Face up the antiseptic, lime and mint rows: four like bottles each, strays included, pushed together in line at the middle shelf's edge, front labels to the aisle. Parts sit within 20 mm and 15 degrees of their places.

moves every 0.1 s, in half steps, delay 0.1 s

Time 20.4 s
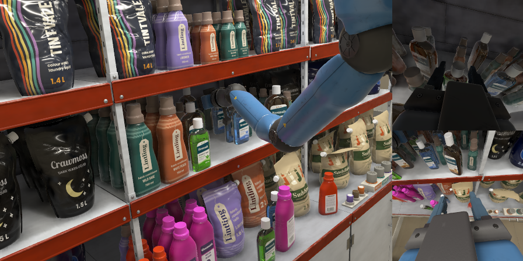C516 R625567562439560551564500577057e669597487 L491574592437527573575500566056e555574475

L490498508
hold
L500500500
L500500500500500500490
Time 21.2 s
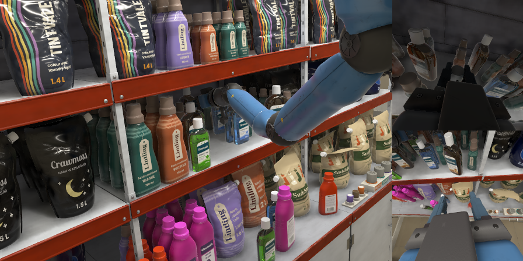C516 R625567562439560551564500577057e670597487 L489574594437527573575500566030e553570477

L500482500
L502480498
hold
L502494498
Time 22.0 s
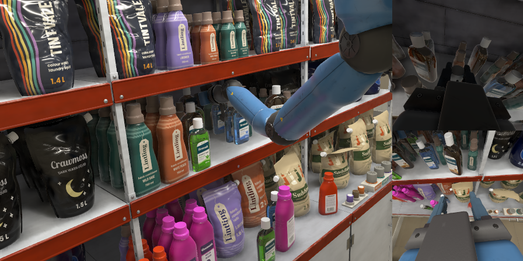C516 R625567562439560551564500577057e669597487 L489571594437527573575500566030e553570478

L541494459
L552492450
L566492440
L574490436
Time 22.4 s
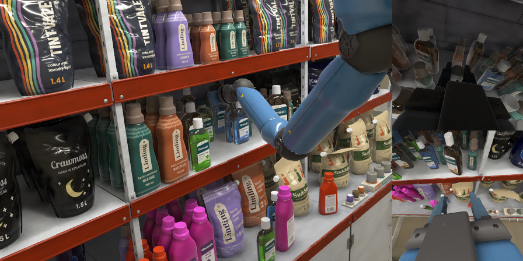C516 R625567562439560551564500577057e669597487 L499570584437528573576499566030e558578471

L582488438500500502500
L588486447
L595484463
L599482483500498500500
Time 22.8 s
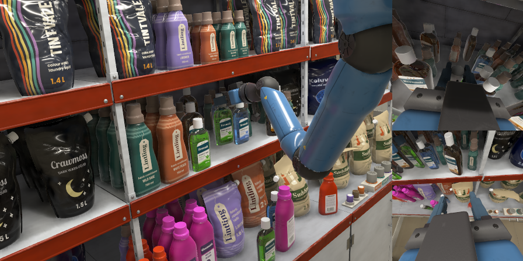C516 R625567562439560551564500577057e670597487 L518568572437528573576500565030e567589460

L600488507
L599494527
L595502543500498500500
L590508551
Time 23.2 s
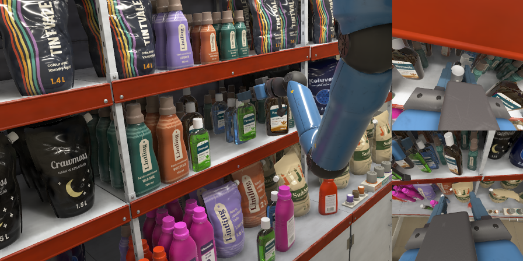C516 R625567562439560551564500577057e669597487 L539566574436528572575500566030e576589461

L582512551
L573516544
L553516532500500500500
L533516519
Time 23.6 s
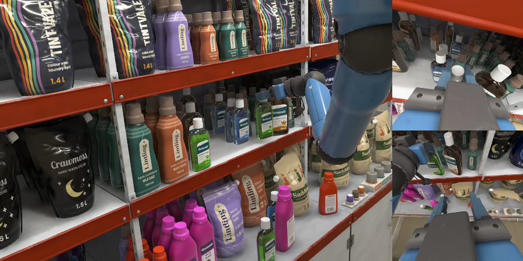C516 R625567562439560551564500577057e669597487 L557570585436528571574500567030e584583469

L516520508
L504520502502500500526
hold
L500502498500500500500
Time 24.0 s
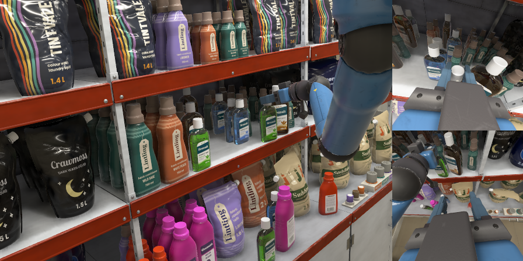C516 R625567562439560551564500577057e669597487 L560574587435527571574500567030e586582470

hold
hold
hold
hold
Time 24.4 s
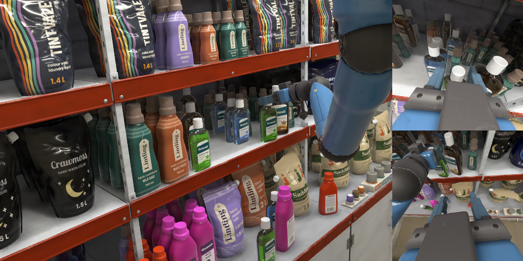C516 R626567562439560551564500577057e669597487 L560574587435527571574500567056e586582470

hold
hold
L510498488
L523498475
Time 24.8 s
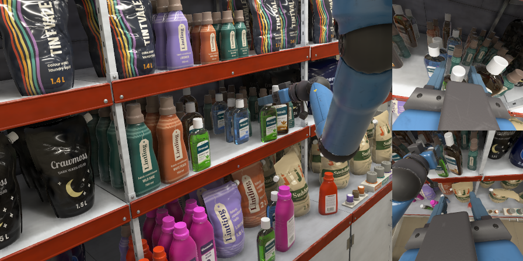C516 R625567562439560551564500577057e669597487 L560574587435528571574500567056e586582470

L531496465
L531496457
L516500442496500498500
L494502430492502494500
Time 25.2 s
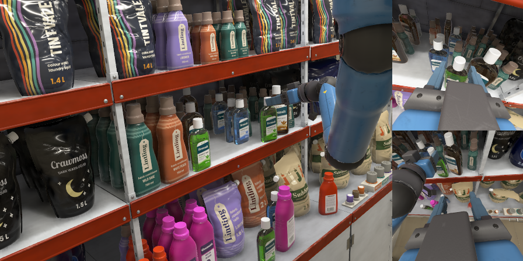C516 R626567562439560551564500577057e669597487 L566574578436528571574500567056e588586465

L481504415490502492500
L475506401490502490500
L475506395490502490500
L475504397488502492500
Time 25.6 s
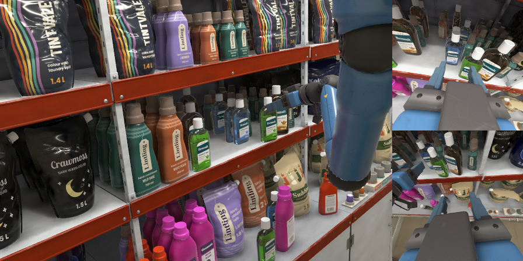C516 R625567562439560551564500577057e670597487 L562575558440537570576500565056e585594452

L477504397488502492500
L477504397488502490500
L475506397488502490500
L475506397488502492500
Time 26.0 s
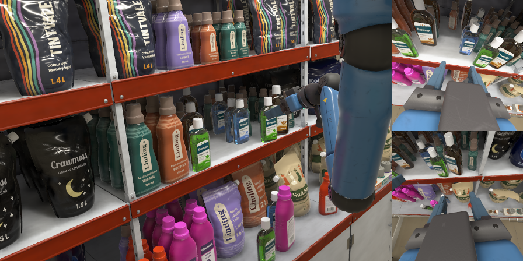C516 R626567562439560551564500577057e669597487 L557576535444547568577500563056e581600437

L475506401488502492500
L477504409488502492500
L484504429492502494500
L489502454494500496500
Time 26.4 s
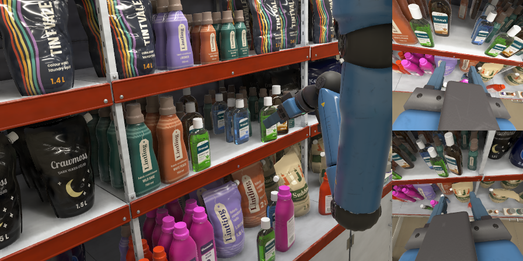C516 R625567562439560551564500577057e669597487 L552577514449556565579500561056e578603424

L495502478
L498500494
hold
hold
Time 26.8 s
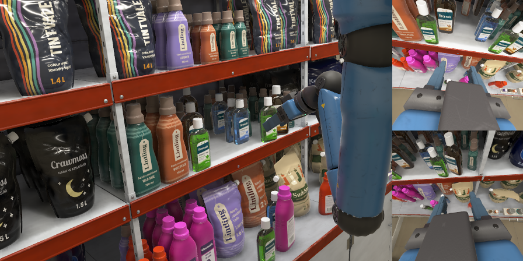C516 R625567562439560551564500577057e669597487 L551577510450558564579500561056e578603420

hold
hold
L498500498
L498502500
hold
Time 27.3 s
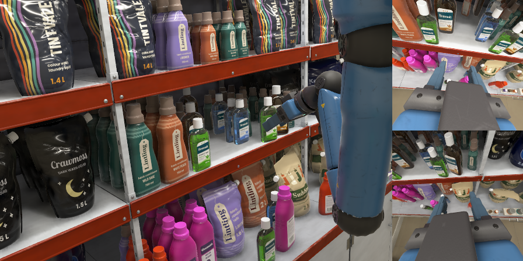C516 R625567562439560551564500577057e669597487 L551577510450558564579500562056e578603420

L500500500
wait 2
B501499499
B506497498
B513495496
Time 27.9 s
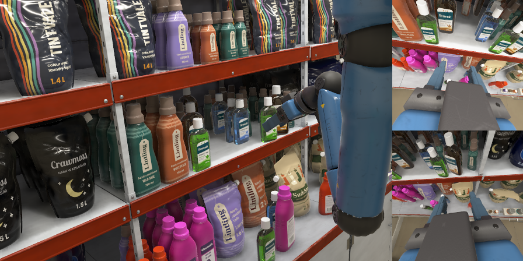C516 R626567562439560551564500577057e670597488 L551577510450558564579500562056e578603420

B519492493
B523489491
B528487490
B532485488
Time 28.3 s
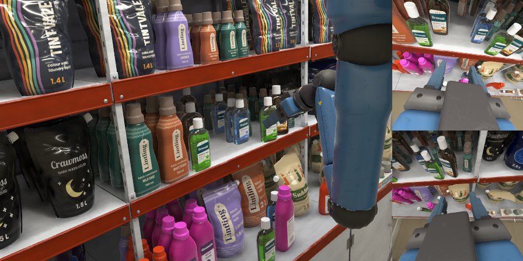C516 R628566570440560553566500575057e671597495 L553577520451558565580500560056e578603430

B533484487
B534484488
B534485488
B532485488
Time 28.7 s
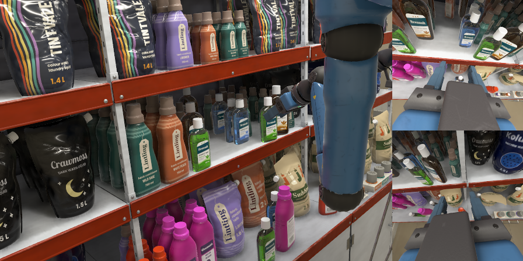C516 R635567587442560555569500573057e675597510 L558577540454558567582500557056e579603448

B529486489
B526488490
B521491492
B515493494
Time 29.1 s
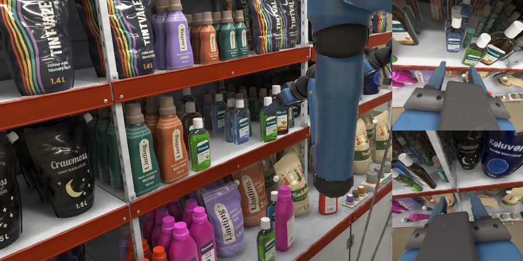C516 R641567602444560557571500570057e678597523 L563578557456558568584500554056e580603465

B508496497
hold
hold
hold
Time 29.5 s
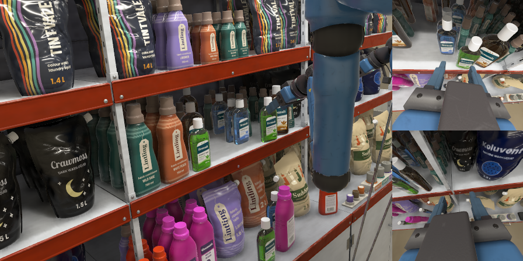C516 R644567607444560557572500570057e680597528 L564578563457558569585500553056e581603470

hold
hold
hold
R500494502e500494500 L500494502e500494500
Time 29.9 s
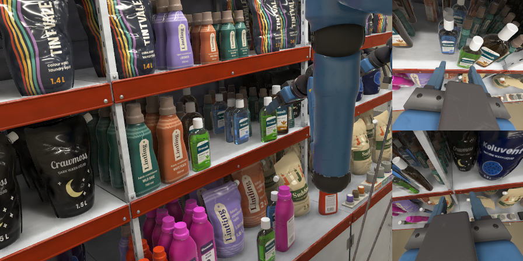C516 R643567606445560557572500570057e680597527 L564577562457558569585500553056e581603470

R500482498e500482500 L500482498e500482500
R500472496e500474500 L500474496e500474498
R500476496e500478498 L500476496e500478498
hold
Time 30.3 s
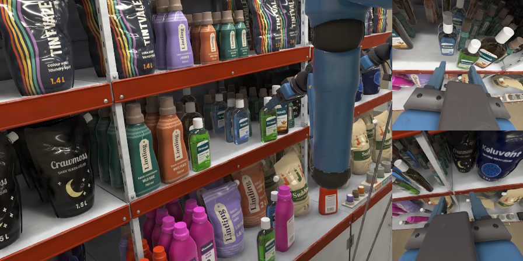C516 R644563606445560557572500570057e680594528 L564574562457558569585500553056e581600470

hold
hold
hold
R500498500
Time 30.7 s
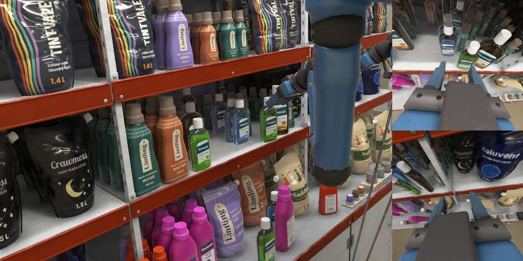C516 R644562606445560557572500570057e680593527 L564573562457558569585500553056e581599470

L498498502
L488498512504502502500
L475496525510506506500
L459492541518512511500
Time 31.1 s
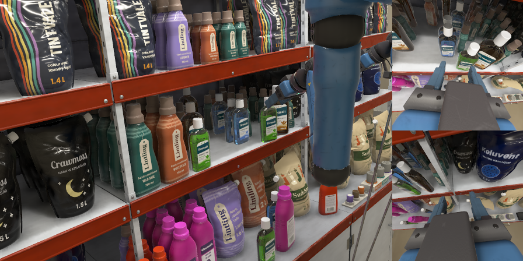C516 R644562606445560557572500570057e680593528 L563572563457557570585500553056e581599470

L444486550524518513500
L436482554524522513500
L432480554526524511500
L430478554526526509500
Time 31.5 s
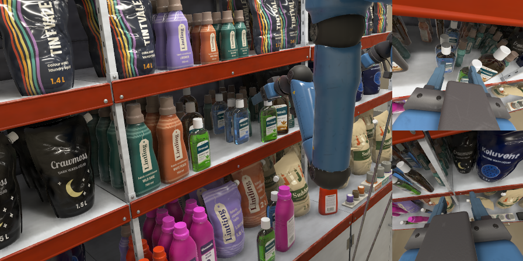C516 R644562606445560557572500570057e680593528 L552570574462542583591500541056e579599467

L428480556526526509500
L424482560526526507500
L422484564524528505500
L418488564520530505500
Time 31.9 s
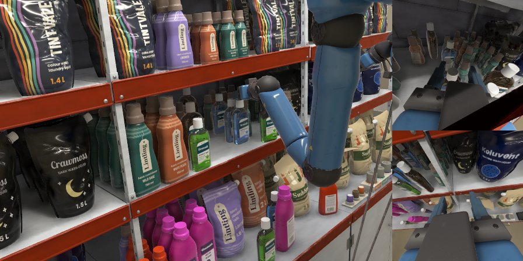C516 R644562606445560557572500570057e680593528 L536566587478523595597500522056e575599472

L416494561514530502500
L424504558504530500500
L440514554494530500500
L466524549486528502500
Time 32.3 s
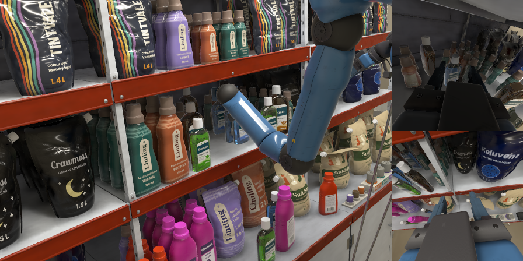C516 R643562606445560557572500570057e680593528 L518566601501514599600500499056e561594486

L489532540482526503500
L503528526484522504500
L510520514490514502500
L508510506494506500500
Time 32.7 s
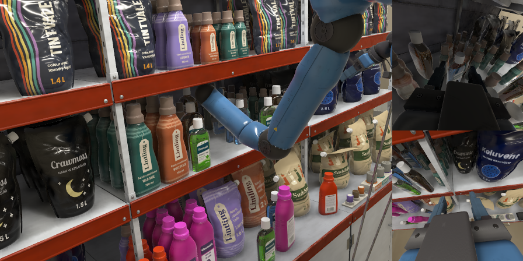C516 R643562606445560557572500570057e680593528 L514572610520525595598500479056e550586497

L504504502
hold
L500500500500502500500
hold
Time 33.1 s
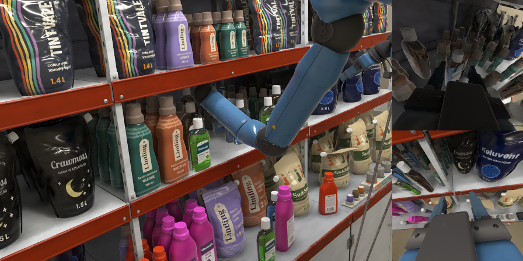C516 R644562606445560557572500570057e680593528 L515573611522527594597500477056e549586498

hold
L503502518500498502500
L507502538
L512502552
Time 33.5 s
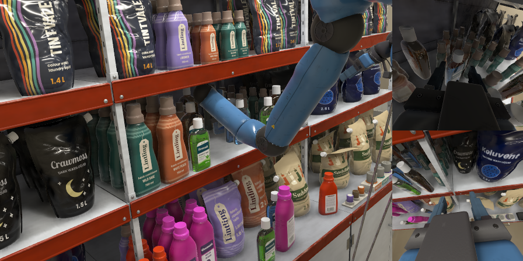C516 R643562606445560557572500570057e680593528 L515574613523527593597500476056e549585499

L516502561500500500464
L513502548
L507500530
L504498514
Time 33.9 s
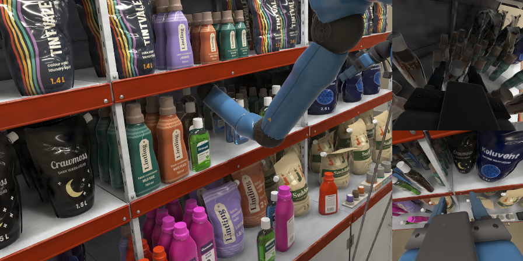C516 R644562606445560557572500570057e680593528 L518574625523527593597500476050e548581506

hold
hold
L500498498500500500490
L500498498500500500490
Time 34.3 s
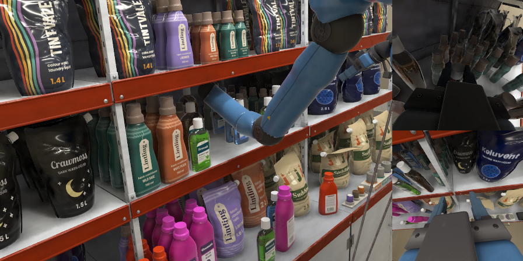C516 R643562606445560557572500570057e680593528 L519574626523528593597500476030e548580508

hold
L500494498
L500488498
L500482500
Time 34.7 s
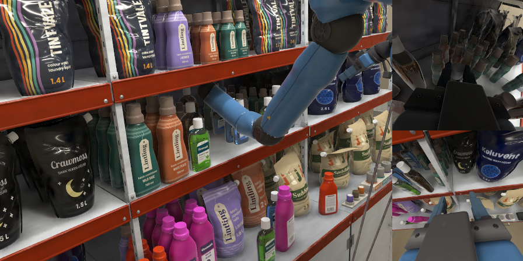C516 R643562606445560557572500570057e680593528 L519574626523528593597500476030e548580507

L500484500
L500488498
hold
hold
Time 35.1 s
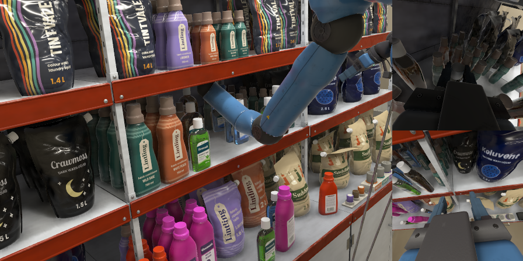C516 R643562606445560557572500570057e680593528 L518572626523528593597500476030e548579508

hold
hold
hold
L502496498
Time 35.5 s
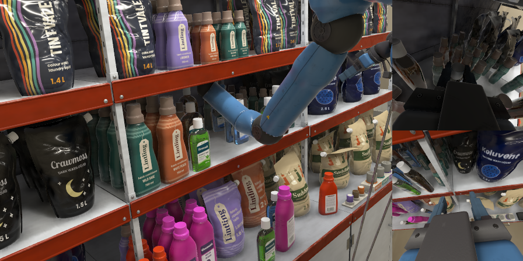C516 R643562606445560557572500570057e680593528 L518571626523528593597500476030e548579508

hold
hold
hold
L492496484500496500500
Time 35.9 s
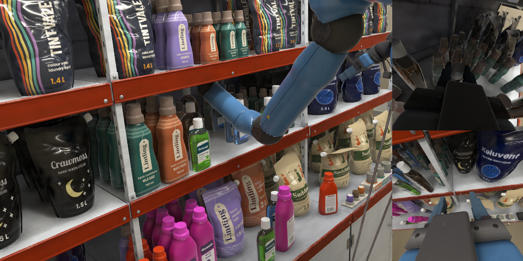C516 R643562606445560557572500570057e680593528 L519571626523528593597500476030e548579508

L481494467500492500500
L474496449500488500500
L472496437502486500500
L476496429502486500500
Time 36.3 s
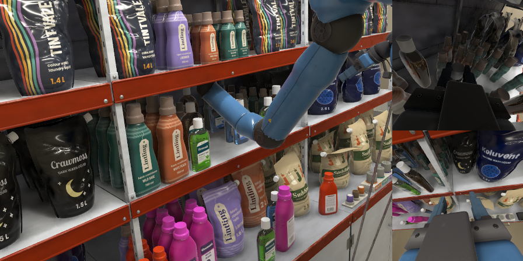C516 R643562606445560557572500570057e680593528 L515571620517528594598500482030e549582504

L482496429500488498500
L486498430500488500500
L490498428502486500500
L494498428502484500500
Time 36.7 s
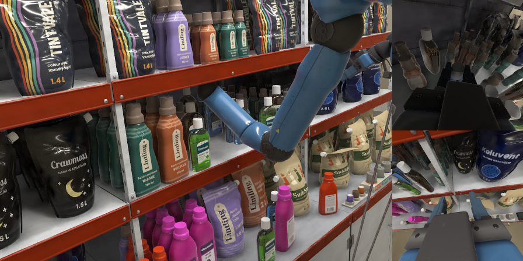C516 R643562606445560557572500570057e680593528 L510571604507528596600500492030e552589493

L496498426500484500500
L498496426500484500500
L502494424502486500500
L509490414502492500500
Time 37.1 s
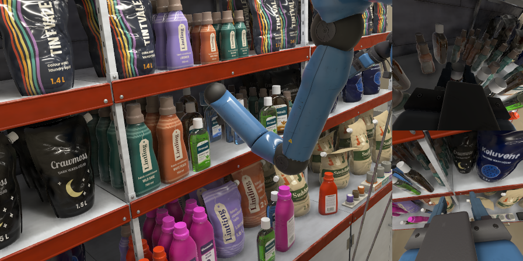C516 R643562606445560557572500570057e680593528 L509570588495528596600500505030e559595482

L513488404
L521488409500510500500
L526490423500522500500
L534496451500526500500
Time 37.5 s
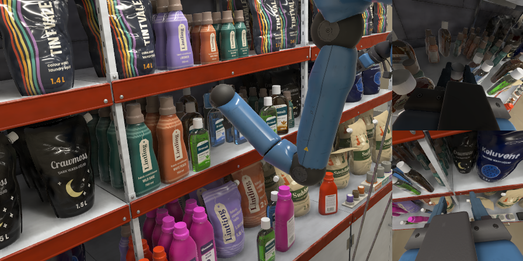C516 R643562606445560557572500570057e680593528 L512568568494528596600500506030e567598471

L543502483500524500500
L558502516502512500500
L573498538502496500500
L585496549500488500500
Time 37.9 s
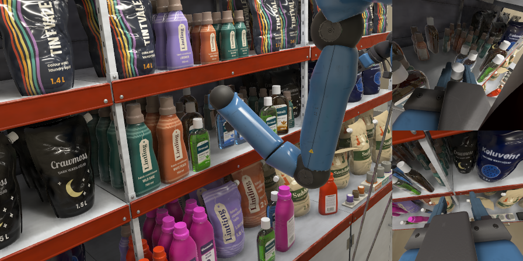C516 R643562606445560557572500570057e680593528 L521568563508528596600500491030e569598468

L586496553500486500500
L572504552
L552512550502496500500
L527516541500496500500
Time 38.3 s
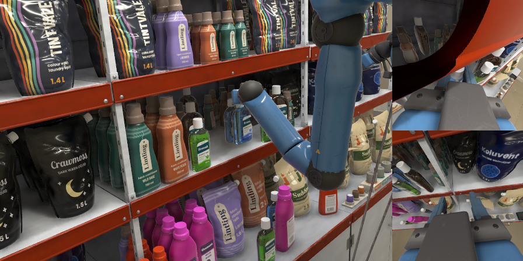C516 R644562606445560557572500570057e680593528 L539569574500528596600500500030e576599465

L507516530500496500500
L502516516
L502518504500500500526
L502512498
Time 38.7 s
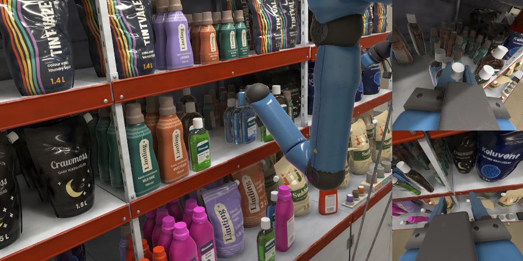C516 R643562606445560557572500570057e680593528 L542573581497528596600500503030e577599466

hold
hold
hold
hold
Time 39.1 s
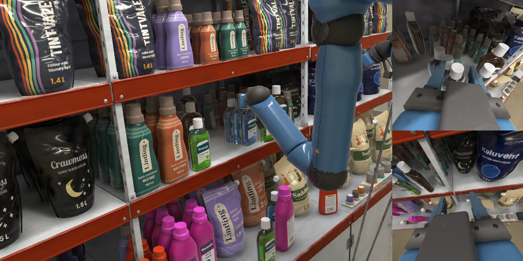C516 R644562606445560557572500570057e680593528 L543574581498527596600501502056e577599465

hold
hold
hold
L500498486
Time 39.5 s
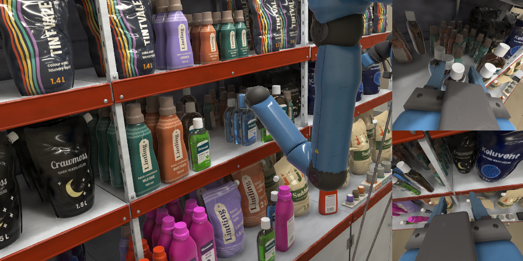C516 R643562606445560557572500570057e680593528 L542574581498528596600500502056e577599465

L501498470500500498500
L501498456
L500496450500498500500
L483494457500488500500
